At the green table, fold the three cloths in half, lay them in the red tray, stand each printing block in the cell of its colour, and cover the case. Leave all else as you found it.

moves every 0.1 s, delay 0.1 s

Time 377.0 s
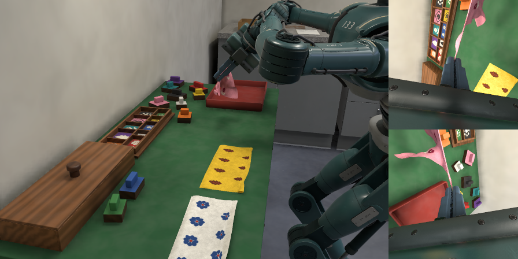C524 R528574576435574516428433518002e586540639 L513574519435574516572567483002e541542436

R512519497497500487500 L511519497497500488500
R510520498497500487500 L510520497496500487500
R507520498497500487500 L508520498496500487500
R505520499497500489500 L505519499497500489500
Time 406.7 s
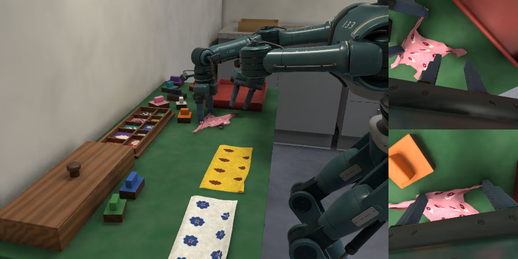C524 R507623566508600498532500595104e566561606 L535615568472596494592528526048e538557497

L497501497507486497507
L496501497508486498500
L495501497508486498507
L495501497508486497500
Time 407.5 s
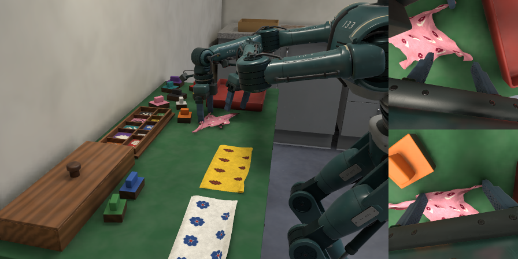C524 R507623566508600498532500595104e566561606 L532616564479598507573511567075e536563487

L494502498508486498505e499505489
L495503498506488498500e500506492
L496505498504489498500e500505494
L497508499502490499500
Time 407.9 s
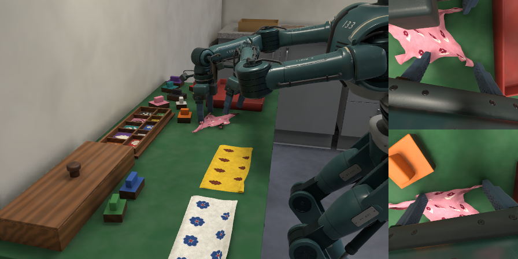C524 R507623566508600498532500595104e566561606 L530616563480597512560502580082e536565482

L497511499501492500500
L499508500
L499504500500499500505
hold
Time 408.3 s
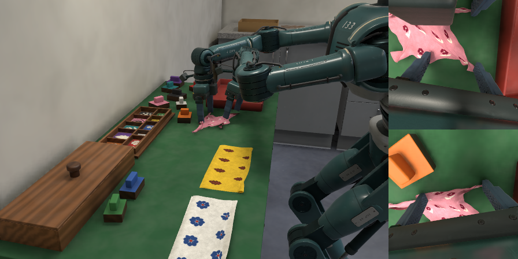C524 R507623566508600498532500595104e566561606 L529619563479597512550500586083e536567481

L500501500500500500497
L500500500
hold
L499500500500500500507
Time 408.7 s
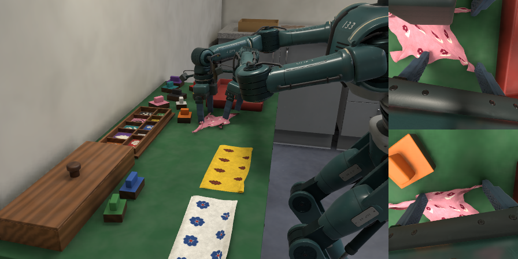C524 R507623566508600498532500595104e566561606 L529620563479597512550500586087e536567481

hold
hold
hold
hold
hold
L499501500
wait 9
L500503499498500497503
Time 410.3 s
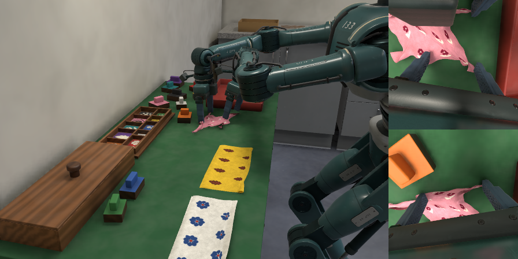C524 R507623566508600498532500595104e566561606 L529620563479597513550500586084e536567481

L500506497496499494496
R500506500 L500507497496499492500
L500508498496499493500
R500507500 L500508499497499495500
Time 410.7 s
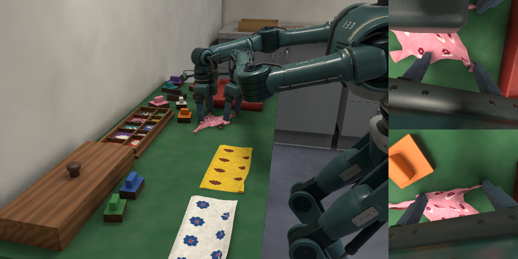C524 R507623566508600498532500595104e566561606 L529622562487599508549500587080e537568482

L500509500
R500508500500500501500 L499508500
R500509500 L499509500500500499500
hold
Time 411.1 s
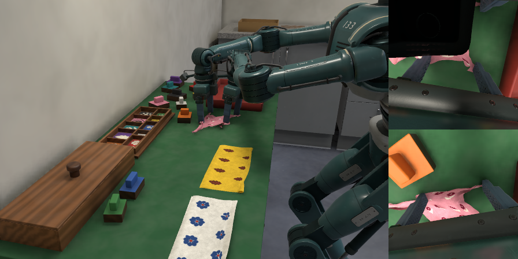C524 R507623566507600498532500595104e566561607 L529623562490599505549500587080e537569484

L499509500500500499500
hold
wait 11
L500509500500500499505
L502509500
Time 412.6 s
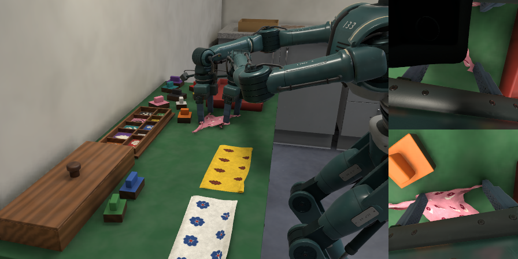C524 R507623566506600498532500595104e566561607 L529623562490599505549501587080e537569484

R500509500500500500500 L504509498500499499500
R500509500500500501500 L506510496500498499497
R500510500 L509510496499498498500
R500510500500500501500 L511510495499499497500
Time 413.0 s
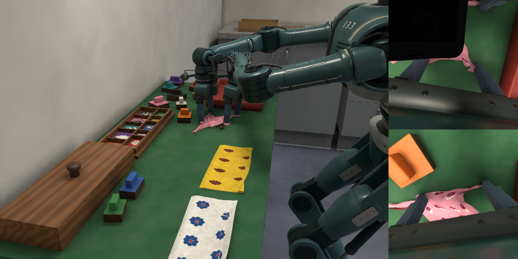C524 R507623566505600498532500595104e567561607 L530623562490599505548500588084e537569484

L511511496499499497505
L511511496499498497500
R500511500500500501500 L512511495499498496504
L512511495
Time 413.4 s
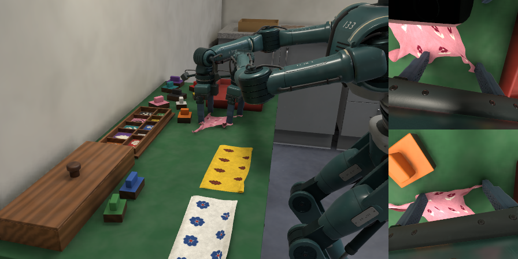C524 R507623566504600499532500595104e567561608 L532624561490599505546500589086e538570484

L512512495499498496500
L512512495
R500512500500500501500 L513512495499498496504
L513513495499498496500
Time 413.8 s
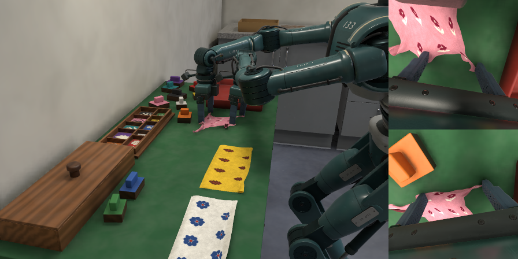C524 R507623566503600499532500595104e567561608 L535624560491600504545500589088e538570483

L513513496499498496500
L511513496
hold
L508513497499500496500
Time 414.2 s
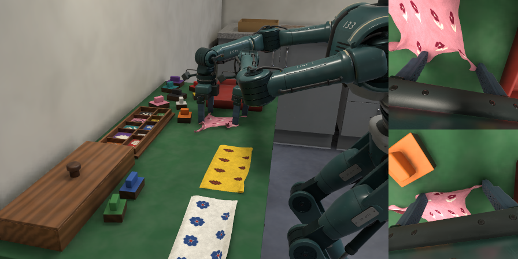C524 R507623566502600500532500595104e567561609 L537624560492600503543501590092e538571483

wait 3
L505509498499500497500
L504504498500500498500
L501500499500500500500
L498497500
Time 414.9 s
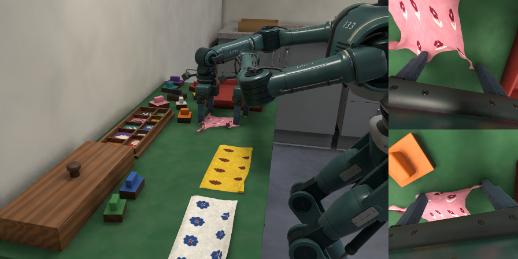C524 R507623566502600500532500595104e567561609 L538624559493600503543500590092e538571483

L497496501
L498498501501500500500
hold
hold
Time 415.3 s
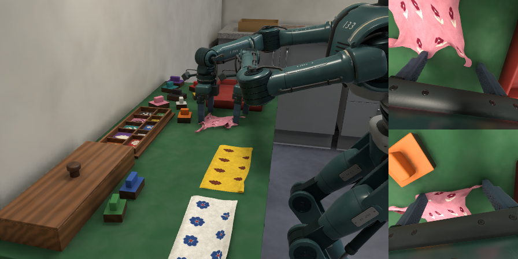C524 R507623566502600500532500595104e567561609 L537622559492600504543500590092e538570483

hold
hold
L498502500
hold
hold
L499502500
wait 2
L498501499500500500496
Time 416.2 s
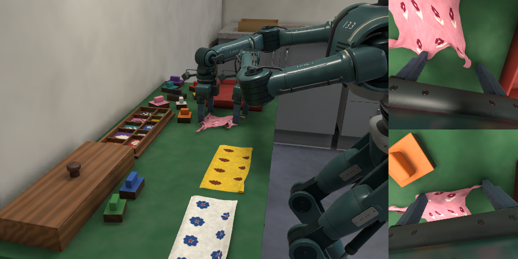C524 R507623566502600500532500595104e567561609 L537622559492600504543500590092e538570482

L497501498500501500492
L497501498
L497501499500502501496e499496498
L497501499e499497497
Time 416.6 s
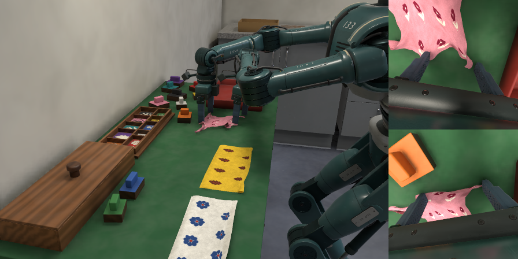C524 R507623566502600500532500595104e567561609 L536623559492600504544500590084e537570482

L497501498500502501500e499497497
hold
hold
hold
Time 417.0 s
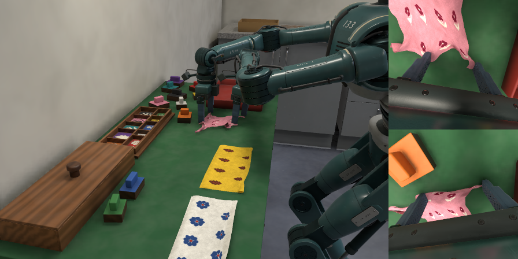C524 R507623566502600500532500595104e567561609 L536622558490599504546501589080e537569481

hold
L498504501
L498507501
L499509500
L499509500
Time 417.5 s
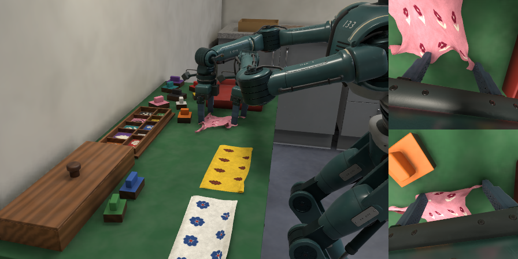C524 R507623566502600500532500595104e567561609 L535624558490599504546501589080e537570481

L499510500
hold
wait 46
L503510499500499499506
L507510498500498499505
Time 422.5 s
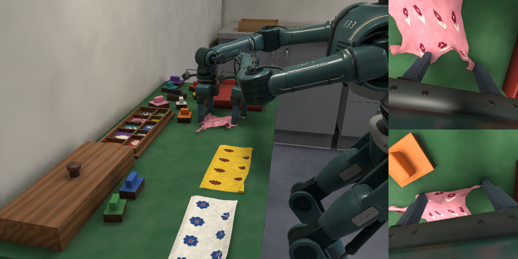C524 R507623566501600500532500595104e567561609 L535624558490599504546501589080e537570481

L510510497499498498500
L512510495499497497500
L513510496499497496500
L514509496499498496505
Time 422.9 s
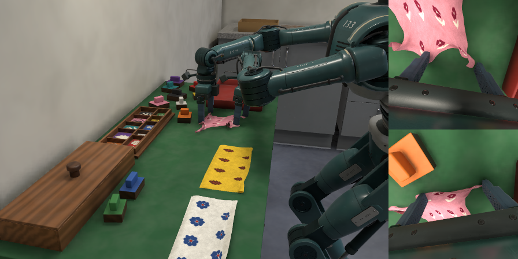C524 R507623566502600500532500595104e567561609 L537624558489599504544501590085e537570481

L515510496499498496500
L514509496
L512509497499499496500
hold
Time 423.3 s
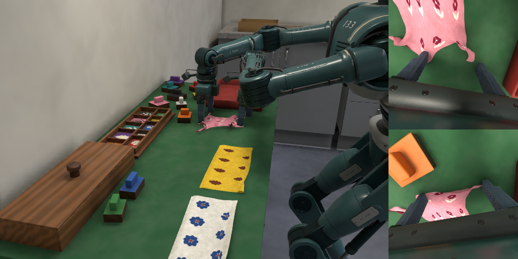C524 R507623566502600500532500595104e567561609 L540624557490599503541501591090e538571481

hold
hold
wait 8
L505506499
L504502499
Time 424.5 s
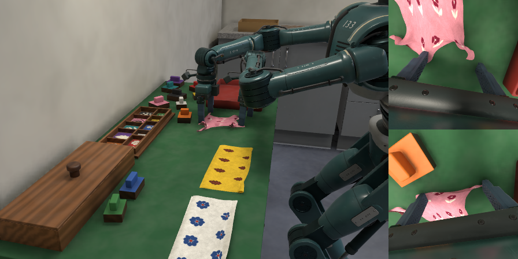C524 R507623566502600500532500595104e567561609 L541624557491600503541501591090e538571481

L501497500500499497500
L497493501501498498494
L494491500501495499500
L493492499500493499489
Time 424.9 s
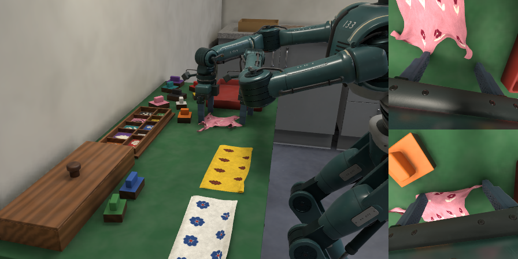C524 R507623566502600500532500595104e567561609 L541622557493600503540500592084e538571481

L490494498499491498500
L489497497499489498493
L491501496499489498500
L493505497499491498500
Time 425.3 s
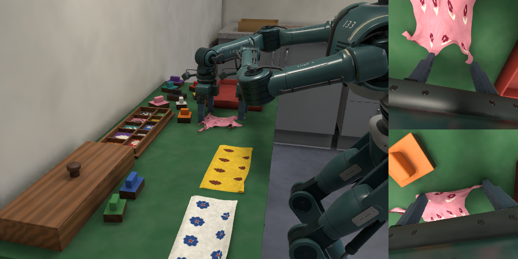C524 R507623566502600500532500595104e567561609 L538619556495600501526500596068e537570480

L496505499500494499500
hold
hold
hold
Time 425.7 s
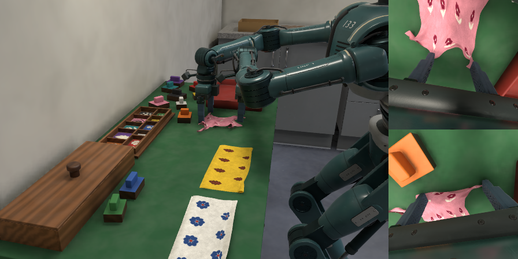C524 R507623566502600500532500595104e567561609 L537620555496600501519500598068e537571480

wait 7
L497503501500505500495
L496504503500509500492
L496506503500510501500
L497507502500508501500
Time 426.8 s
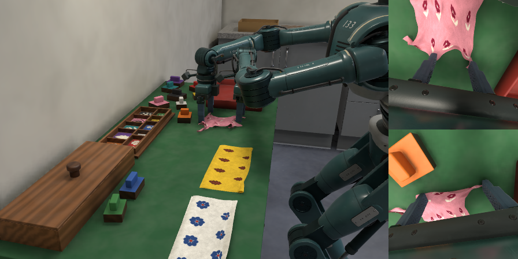C524 R507623566502600500532500595104e567561609 L536621556496600501527500596060e537571480

L498509501500505500500
L499509501
L499509500500500500500e500501499
L499508500e500501499
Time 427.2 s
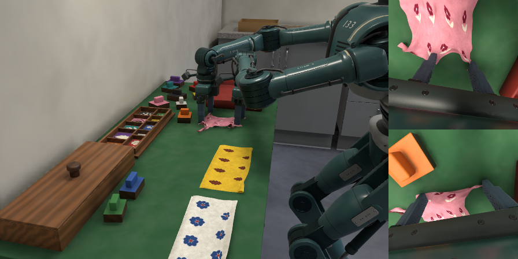C524 R507623566502600500532500595104e567561609 L536624556495600501533500594060e538571480

Le500502499
L499509500
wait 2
L500509500500500500504
L501509500500501499508
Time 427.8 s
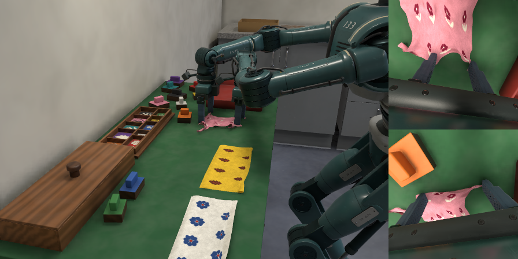C524 R507623566501600500532500595104e567561609 L536624556495600501533501594060e537571480

L502509500
L502509498499501499505
L503509498
L504509498500501499506
